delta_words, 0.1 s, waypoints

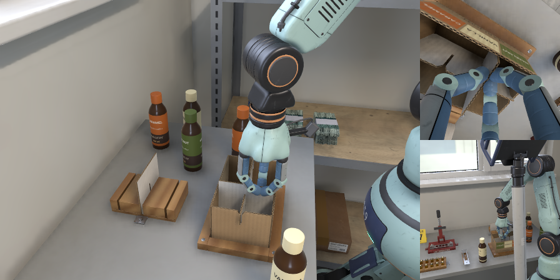R 94 432 510, 1 100 2, -24 2 -97, 0, tips 0 -10 147, 6 4 146, -6 4 146. Base. Camera 1399, -1 54 84, 100 1 0

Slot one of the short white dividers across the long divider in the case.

R down 15 tipaway 0 open 1t500515491i488488490m512488490 B500500500
